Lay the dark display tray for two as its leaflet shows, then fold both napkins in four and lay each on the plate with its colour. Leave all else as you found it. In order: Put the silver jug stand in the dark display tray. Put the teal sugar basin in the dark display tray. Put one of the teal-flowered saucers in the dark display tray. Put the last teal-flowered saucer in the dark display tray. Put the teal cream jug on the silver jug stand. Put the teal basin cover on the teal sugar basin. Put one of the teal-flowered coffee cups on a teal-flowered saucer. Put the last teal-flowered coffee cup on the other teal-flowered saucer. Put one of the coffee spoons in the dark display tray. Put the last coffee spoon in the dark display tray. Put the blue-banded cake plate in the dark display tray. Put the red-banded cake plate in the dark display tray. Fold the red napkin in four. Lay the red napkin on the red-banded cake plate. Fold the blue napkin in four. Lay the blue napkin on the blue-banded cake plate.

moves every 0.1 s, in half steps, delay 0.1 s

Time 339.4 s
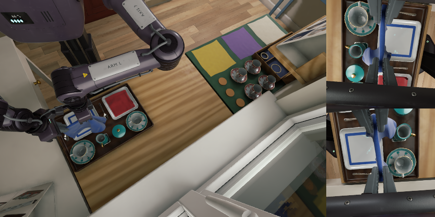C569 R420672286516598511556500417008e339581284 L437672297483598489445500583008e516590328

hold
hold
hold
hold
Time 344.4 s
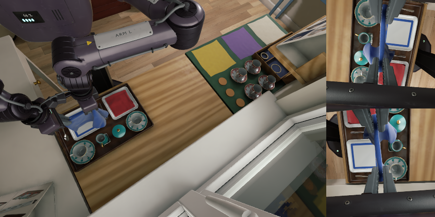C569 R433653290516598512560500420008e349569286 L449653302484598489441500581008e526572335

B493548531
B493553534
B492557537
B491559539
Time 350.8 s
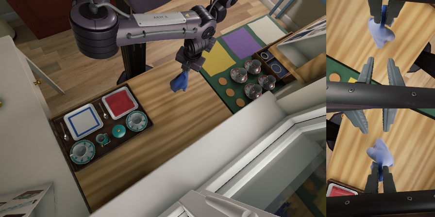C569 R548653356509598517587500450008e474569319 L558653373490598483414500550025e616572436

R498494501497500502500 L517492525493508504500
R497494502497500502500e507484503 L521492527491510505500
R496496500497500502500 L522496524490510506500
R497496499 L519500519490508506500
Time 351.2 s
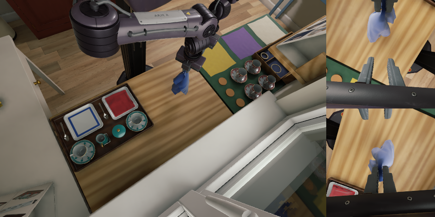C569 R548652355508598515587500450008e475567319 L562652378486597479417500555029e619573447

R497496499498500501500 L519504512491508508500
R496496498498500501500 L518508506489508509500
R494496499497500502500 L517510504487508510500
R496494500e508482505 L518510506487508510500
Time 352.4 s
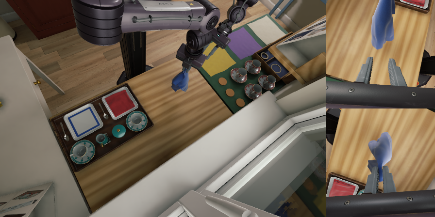C569 R547650354505599510587500450008e477560321 L575658382460583461429499570029e619581480

L509512495489506509500
L505512492488508512500
L504514491490508513500
L503514489491506512500
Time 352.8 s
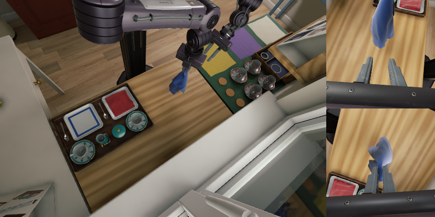C569 R547650354505599509587500450008e478560321 L577660381452576457433500574029e619583482

L501514486490506511500
L499514484490506511500
L498514485491506512500
L498514485491506512500
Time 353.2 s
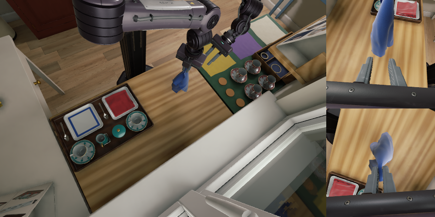C569 R547650354505599509587500450008e478560321 L578664378443568454437499578029e619586480

L501514486488508512500
L501514486488508512500
L499514487490506511500
L499514487491506512500
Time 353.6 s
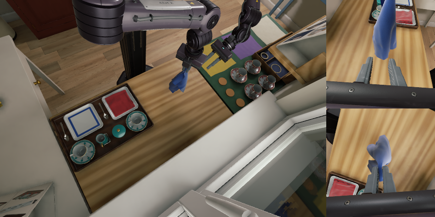C569 R547650354505599509587500450008e478560321 L579667374434558453442500581029e619589476

L498512489492506510500
L498508492494504506500
hold
L497498499498500501500
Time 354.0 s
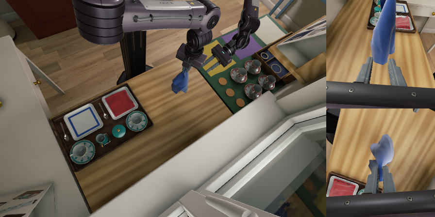C569 R547650354505599509587500450008e478560321 L579670372428551453445500584029e619592472

L497498499
hold
hold
hold
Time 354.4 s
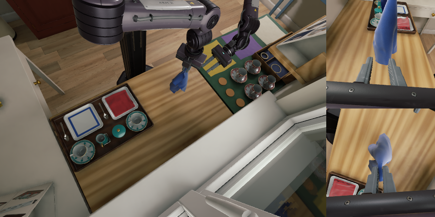C569 R547650354505599509587500450008e478560321 L579670372428550452445500584029e619593472

L497500499
R496498500 L494500499
L494498499
hold
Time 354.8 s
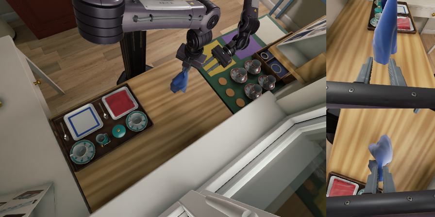C569 R547650354505599509587500450008e477560321 L579670371428550452445500584029e619593471

hold
hold
hold
hold
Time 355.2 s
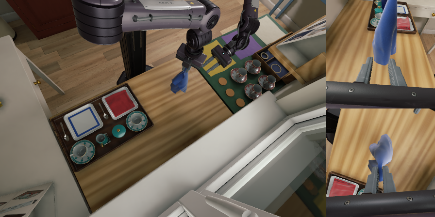C569 R547650354505599509587500450008e477560321 L579670371428550452445500584029e619593471

hold
hold
hold
hold
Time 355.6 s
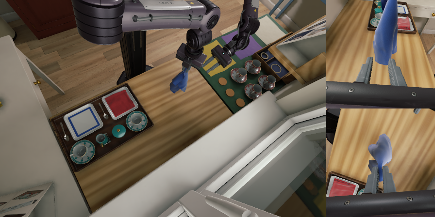C569 R547650354505599509587500450008e477560321 L579670371428550452445500584029e619593471

hold
hold
hold
hold
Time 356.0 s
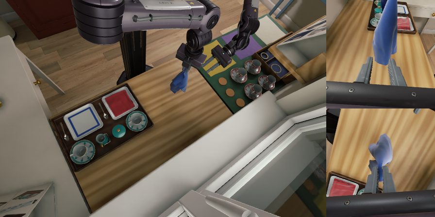C569 R547650354505599509587500450008e477560321 L579670371428550452445500584029e619593471

hold
hold
hold
R496500500500498500500
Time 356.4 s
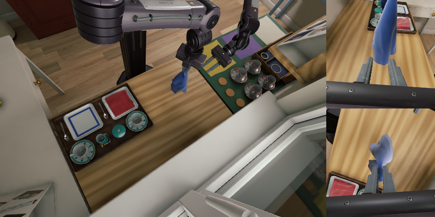C569 R547650354505599509587500450008e477560321 L579670371428550452445500584029e619593471

R496500500500496500500 L496500498
R497498502502492499500 L493500497499500503500
R497498502501490497500 L492500495
R497498502499488498500 L492500495498500501500e502498487
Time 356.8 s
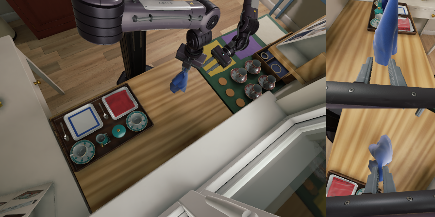C569 R547650354505599510589500454008e477560321 L578671371427549452445500584029e619593471

R497498502500486500500 L492498495498500501500
R497498502500482500500 L492498495498500504500
R497500502500478500500 L491500496
R497500502500476500500 L491500496498500501500
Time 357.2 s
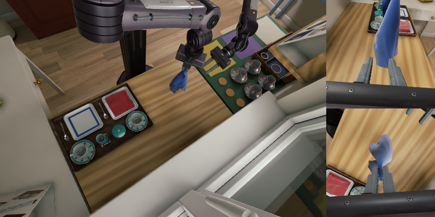C569 R546650355504599510594500466007e478560321 L577671369426547452445500584029e619593470

R495498503500476500500 L492500495498500501500
R495498503500476500500 L492500495499500503500
R495500503500476500500 L492498495498500504500
R497500502499474498500 L492500495
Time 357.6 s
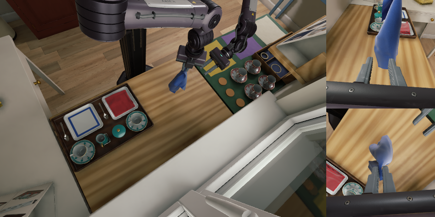C569 R546650355501599511599500484002e479559322 L576671368425545451445500584029e619594469

R497498502499474498500 L492500495498500501500
R495498503500476500500 L492500495498500501500
R495498503500476500500 L492500495499500503497
R495498503500474500500e511490507 L492500495498500504500
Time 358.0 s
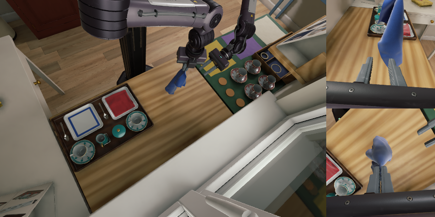C569 R546650355500599511600500503002e480558323 L575671367425543451445500584029e619595468

R495500503500474500500 L492498495
R497500502500474500500 L493500497498500501500
R497498502500474500500 L493500497498500501500
R495498503500476500500 L492500495499500503500
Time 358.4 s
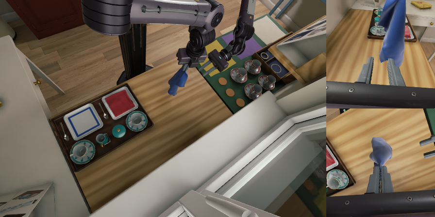C569 R546650356497599510597500523002e482556324 L574672366424541450445500584026e619597467

R495498503500476500500 L492500495499500503500
R497498502499474498500 L491500496497500502500
R496500500499474498500 L491500496
R494500501500476500500 L492500495499500503500
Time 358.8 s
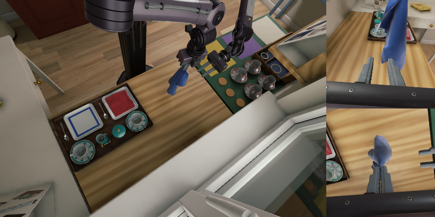C569 R546650356496599509591500541002e483555325 L573672365423539450445500584026e618598466

R495498503500476500500 L492498495499500503500
R497498502500474500500e510488508 L492500495
R497500502500474500500 L492500495498498501500
R497498502500476500500 L492500495498498504500
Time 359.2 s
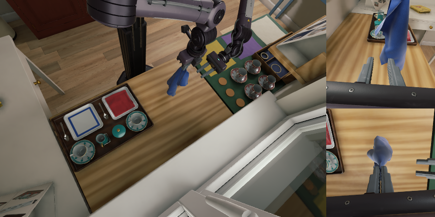C569 R545650357494599508581500558002e484553326 L572672364422537449445500584026e618599465

R495498503500474500500 L492500495
R495498503500474500500 L492500495498500501500
R497500502502476499500 L492500495498500501500
R497500502502478499500 L492500495498500504500
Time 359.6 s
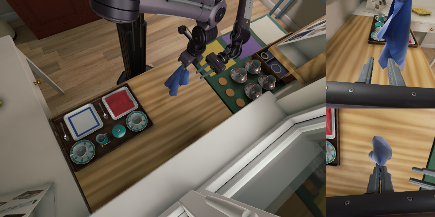C569 R545650357492599507569500573002e486551327 L571672363422535448445500583026e618601465

R496498500500478500500 L491498496498500504497
R494498501499480498500 L491498496
R495500503499484498500 L493500497498500501500
R497500502500486500500 L493500497
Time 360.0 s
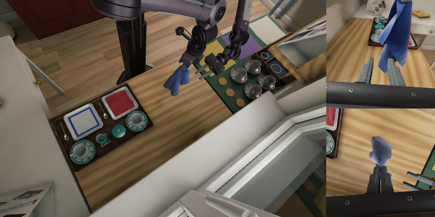C569 R545650357492599506556499583002e487550328 L569673362421533448445500583026e617602464

R497498502500488500500 L494500494498500501500
R496498500500492500500 L495500496
R497498499500496500500 L494500499499500503500
R497498499500498500500 L494498499
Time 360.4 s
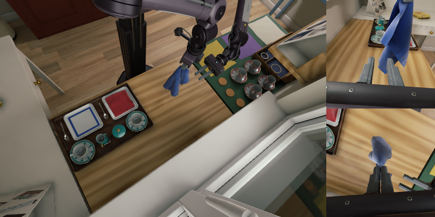C569 R544650357491599506550500587002e487549328 L569673361421531448445500583023e617603463

hold
R497500502
hold
hold
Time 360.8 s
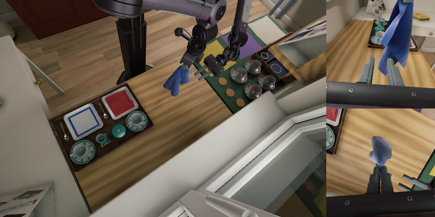C569 R545650357491599505549500587002e488549328 L569673361420530448445500583023e617603463

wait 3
L496498500499498498500
L494496501496496498500
L491496501492494498500
L488496500491494496500
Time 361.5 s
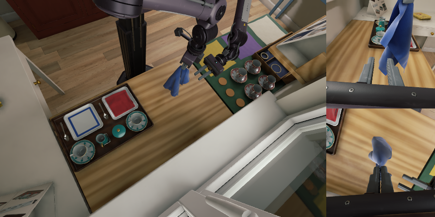C569 R545650357491599506549500587002e488549328 L568673361421530446444501583023e617603464

L488496500488492496500
L488494500488490496503
L488494500488490496500
L490494499488490496500
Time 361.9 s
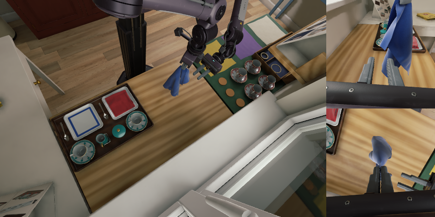C569 R545650358491599506549500587002e488549328 L566672360426528439439509579023e616605468

L488494500489490497500
L487494501486490497500
L488496500486488497500
L488494500488488496500
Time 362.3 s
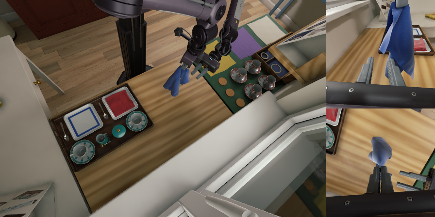C569 R545650357491599506549500587002e488549328 L564671360431524431434518573026e615606472

L488492500488490496500
L488492500488490496500
L488494500488490496500
L488494500488490496500
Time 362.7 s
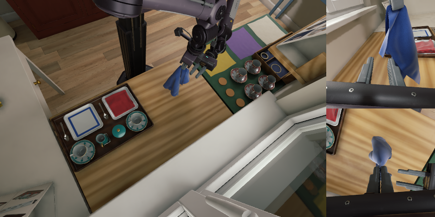C569 R545650358491599506549500587002e488549328 L563670360438519424429527565026e614608475

L488494500487490498500
L489494502486490497500
L488494500488490496500
L487494498491490496500
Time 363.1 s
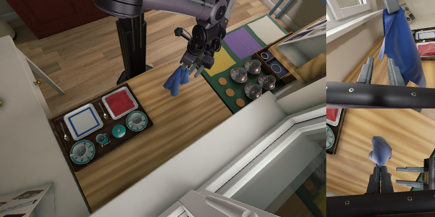C569 R545650358491599506549500587002e488550328 L561669360444513418425535556026e612611477

L488496496492494498500
L489498493494496499500
L491498489e499506484
L490500487
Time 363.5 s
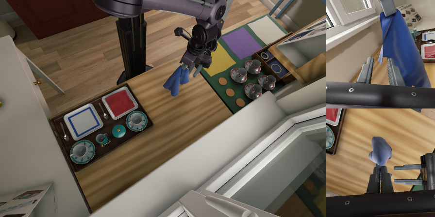C569 R545650358491599505549500587002e488550328 L559668359449509415423539550026e611613477

L489500486
L486500485
L486500485
L488500484
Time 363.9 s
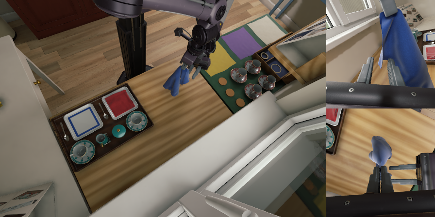C569 R545650357491599506549500587002e488549328 L557668356449508414423539550026e611615474

L489500486
L491500489
L494500494
hold
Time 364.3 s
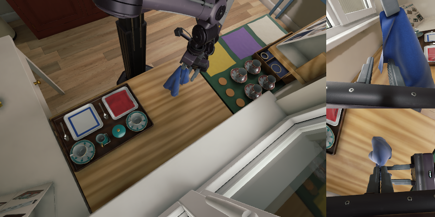C569 R545650357491599506549500587002e488549328 L555669353449509414423539550026e610616472

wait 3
L496500500500500500473
hold
hold
L498498501
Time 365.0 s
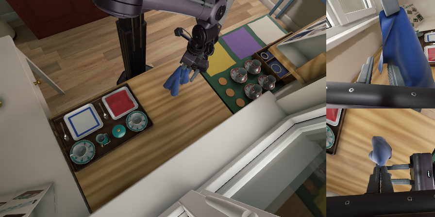C569 R545650357491599506549500587002e488549328 L555669353449509414423539550026e610617471

hold
hold
hold
hold
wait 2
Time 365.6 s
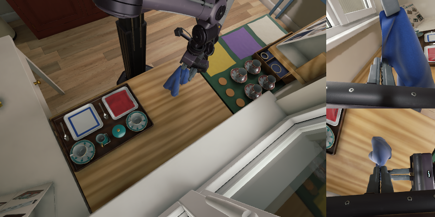C569 R545650357491599506549500587002e488549328 L555669353449509414423539550002e610617471

hold
hold
hold
hold
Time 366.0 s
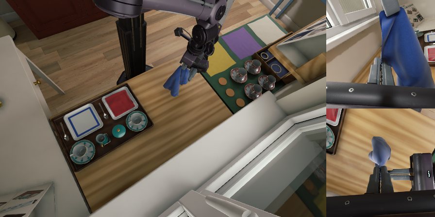C569 R545650357491599506549500587002e488549328 L555669353449509414423539550002e610617471

hold
L499494503503500501500
L502490508507500503500
L505486511511498507500
L506484513514498508500
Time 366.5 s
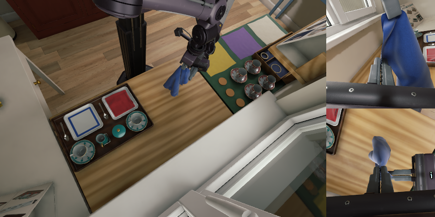C569 R545650357491599506549500587002e488549328 L555668354449511415422536551002e610615472

L507482515514498508500
L508482514514498508500
L507482515514500508500
L507482515514500508500
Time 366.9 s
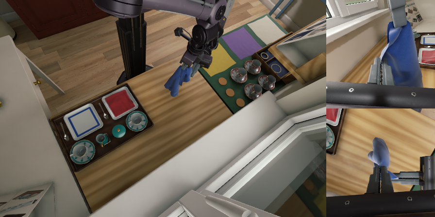C569 R545650358491599506549500587002e488549328 L557664357450517415419525553002e612611477

L508482514516498507500
L506482513516498507500
L504482514515498509500
L507482515515498509500
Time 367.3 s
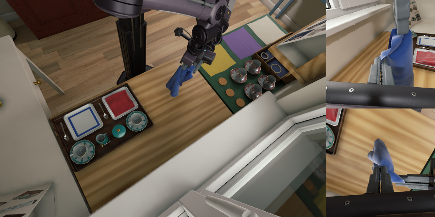C569 R545650358491599506549500587002e488549328 L559660360450524417417514554002e614606481

L508484514514498508500
L506484513514500508500
L505484511511500507500
L502488508508500505500
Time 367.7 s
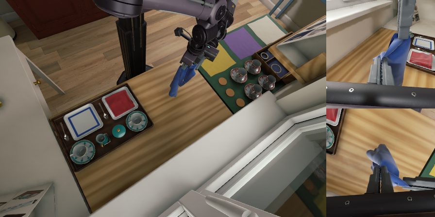C569 R545650358491599506549500587002e488549328 L562657363449529419416503554002e614601484

L500494504
L498496501503500501500
hold
hold
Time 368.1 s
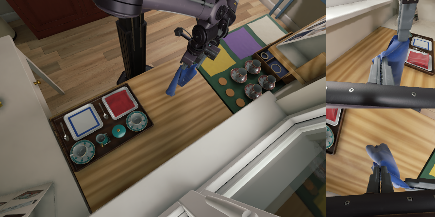C569 R545650358491599506549499587002e488549328 L562656363448531420416500554002e615600485

hold
hold
R496498500500500500520
hold
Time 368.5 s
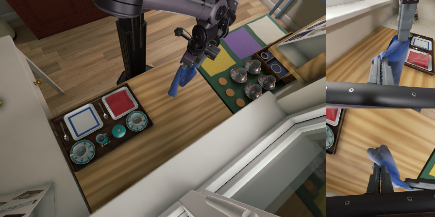C569 R545650358491599506549499587002e488549328 L562656363448531420416500554002e615600485

hold
hold
hold
hold
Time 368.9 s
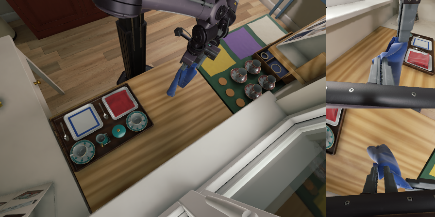C569 R545650357491599506550499587018e487549328 L562656363448531420416500554002e615600485

hold
hold
hold
hold
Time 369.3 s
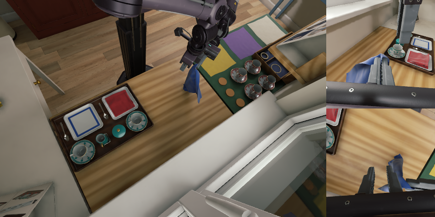C569 R545650358491599506549500587022e488549328 L562656363448531420416500554002e615599485

hold
hold
hold
R492498495500502500500 L498494504503500498500
